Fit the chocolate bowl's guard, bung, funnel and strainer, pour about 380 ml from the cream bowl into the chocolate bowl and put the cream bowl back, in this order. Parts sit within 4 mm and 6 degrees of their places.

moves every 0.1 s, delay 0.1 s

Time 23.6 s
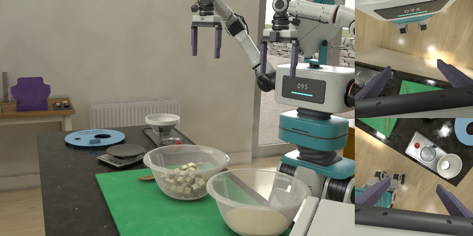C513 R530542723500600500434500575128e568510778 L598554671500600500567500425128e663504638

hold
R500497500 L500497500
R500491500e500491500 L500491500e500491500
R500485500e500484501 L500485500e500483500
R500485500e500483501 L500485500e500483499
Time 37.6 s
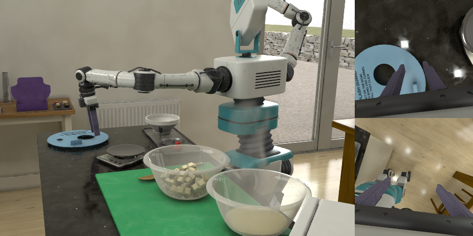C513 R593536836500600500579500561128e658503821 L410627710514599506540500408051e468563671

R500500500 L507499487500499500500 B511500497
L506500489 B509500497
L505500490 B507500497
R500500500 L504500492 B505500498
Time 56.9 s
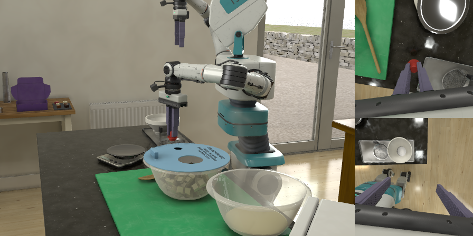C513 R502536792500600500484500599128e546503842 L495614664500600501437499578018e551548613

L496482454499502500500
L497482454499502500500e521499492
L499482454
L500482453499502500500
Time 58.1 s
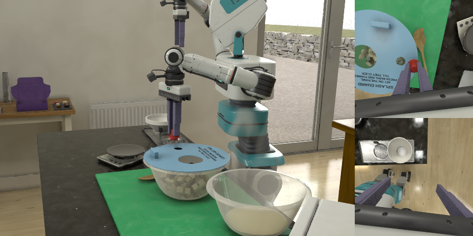C513 R502536792500600500484500599128e546503842 L498598608500600500444500583018e570552606

L501501494500500500500
hold
hold
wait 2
L495500494
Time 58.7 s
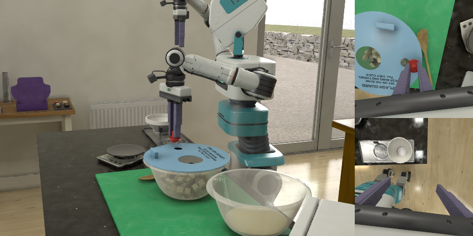C513 R501536792500600500484500599128e546503842 L499598606500600500444500583018e571553606

L491500487
L489501480e490494503
L491502477e492494503
L504502488
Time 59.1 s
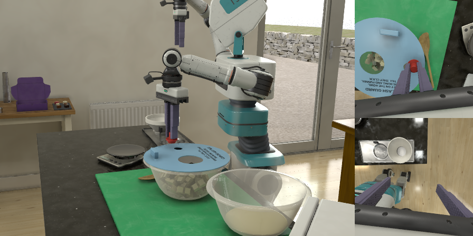C513 R501536792500600500484500599128e546503842 L495598600500600501444500583018e566550607

L518503500
L519507505
L512512506
L505513504
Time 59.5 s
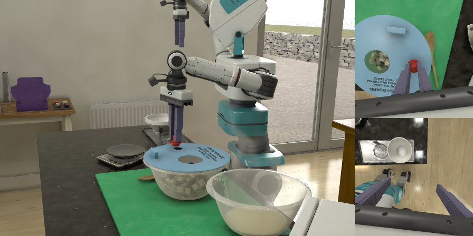C513 R502536792500600500484500599128e546503842 L501601599499600500444500583018e574554605

L502512501
L501511499
L500509499
L500512499
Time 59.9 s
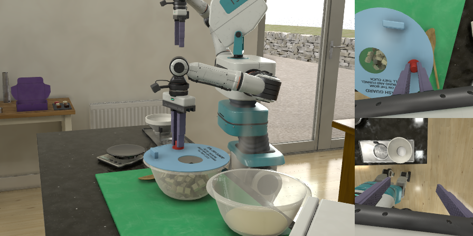C513 R502536792500600500484500599128e546503842 L502605600499600500444500583018e575555605

L501515498
L501517497
L501519497
hold
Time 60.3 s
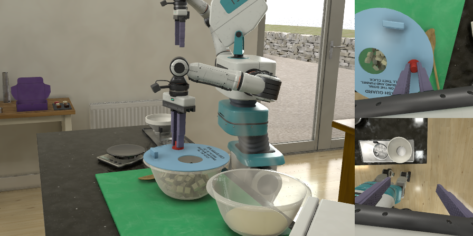C513 R502536793500600500484500599128e546503842 L501605600499600499444500583019e575555605

L502517496
L502512497501500499500
L501507498
L501502499
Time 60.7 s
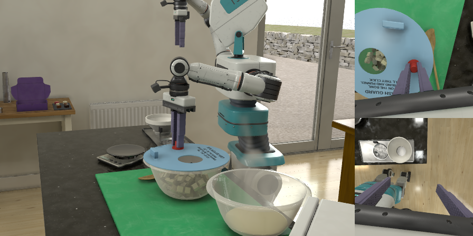C513 R502536793500600500484500599128e546503842 L502605600499600500444500583019e575556605

L501497500
L501495500
L500494500
hold
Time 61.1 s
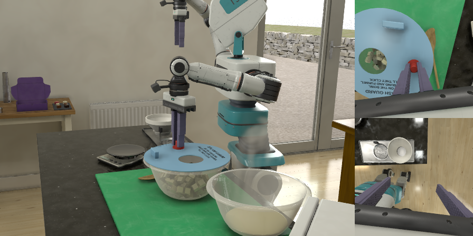C513 R501536792500600500484500599128e546503842 L502604600500600501444499583019e574555605

L499498500
hold
L500499500
hold
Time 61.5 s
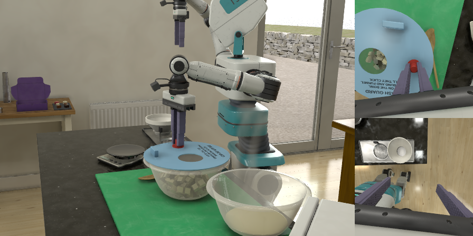C513 R501536792500600500484500599128e546503842 L502603600500600501444499583019e574555605

hold
L500501500
L500502500
L500502500
L500501500
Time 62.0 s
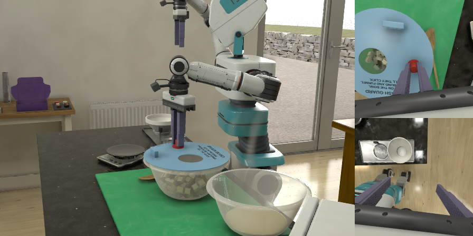C513 R501536792500600500484500599128e546503842 L502604600500600501444499583019e574555605

L500501500
hold
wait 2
L500499500499500500516
hold
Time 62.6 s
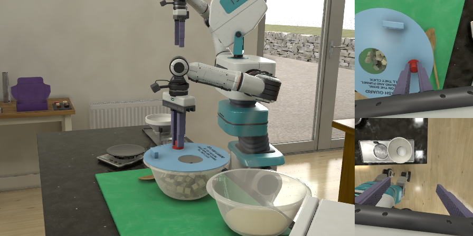C513 R501536792500600500484500599128e546503842 L502605600500600500444500583019e574555605

hold
hold
hold
hold
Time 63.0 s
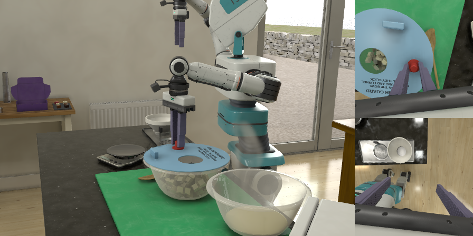C513 R502536792500600500484500599128e546503842 L502604600500600500444500583035e574555605

hold
hold
L500496500500500500494
L500491501
L497486504
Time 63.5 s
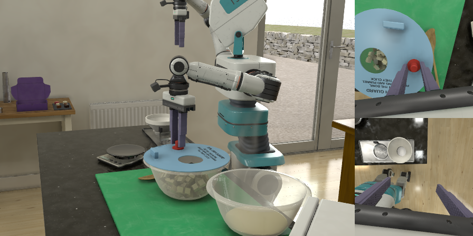C513 R502536792500600500484500599128e546503842 L502602600500600500444500583031e574555605

L492483508
L484485515
L477490524500501500500e478486507
L471498533e472484510
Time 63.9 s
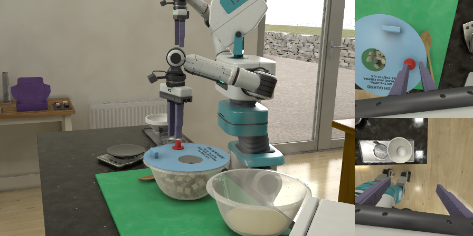C513 R502536792500600500484500599128e546503842 L496597605500600500444500583029e567550607

L467503538500501500500
L468505541
L470506544500501500500
L472506545500502500500
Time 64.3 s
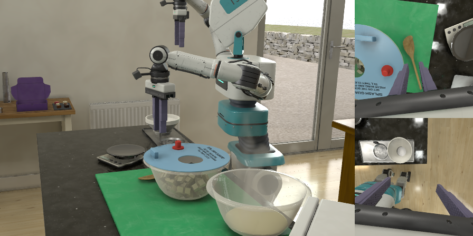C513 R501536792500600500484500599128e546503842 L482598622500600499445501584029e553546613

L473506547
L476506548501501501500
L479506548501501501500
L482506549e475495521
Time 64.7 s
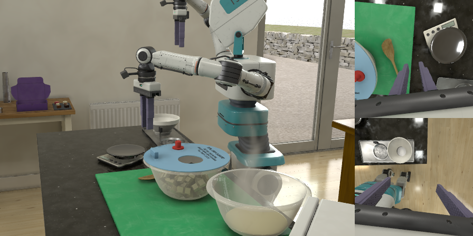C513 R501536792500600500484500599128e546503842 L469601645500600500447500585029e540544621

L484506551500501500500e475494524
L487506551500502500500e476495525
L489506552
L491506552501501501500
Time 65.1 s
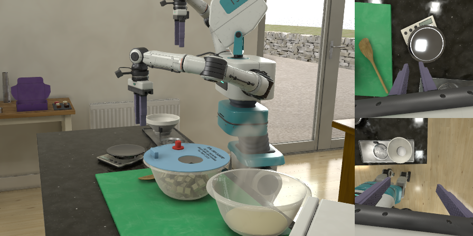C513 R501536792500600500484500599128e546503842 L463604668501600499449501586029e528542633

L494506553
L497506553500501500500
L499505553500502500500
L502505553
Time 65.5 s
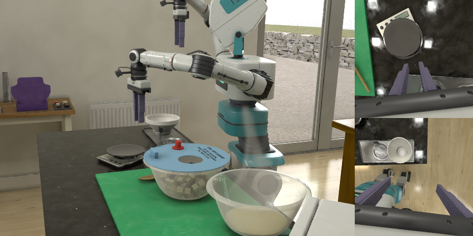C513 R501536792500600500484500599128e546503842 L461606689500600499450501587029e519542645

L505506552501501500500
L507506552
L509506552501501500500
L512505552
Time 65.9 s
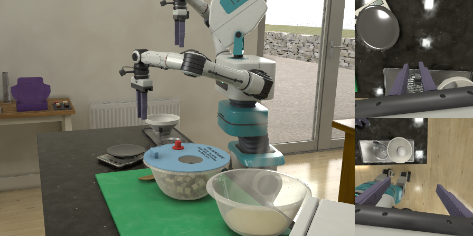C513 R501536792500600500484500599128e546503842 L463609715501600500452500588029e513542659

L515505551500501500500e494496533
L517506550500502501500
L518505549
L521505549501501500500
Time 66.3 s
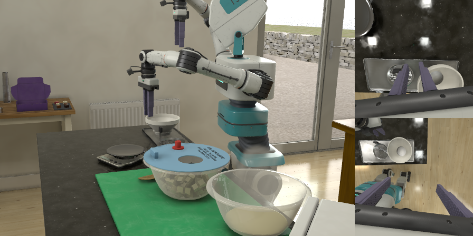C513 R502536792500600500484500599128e546503842 L470611738500600499453500588029e510541675

L523505547
L523505541500501500500
L520504534500501500500
L514503524
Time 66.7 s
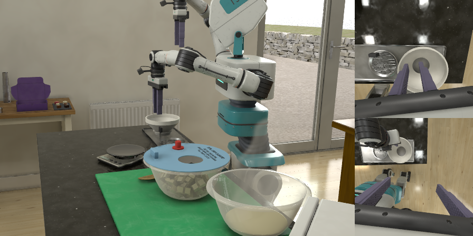C513 R502536792500600500484500599128e546503842 L479613755500600499454501589029e510541688

L509502515
L504501507
hold
hold
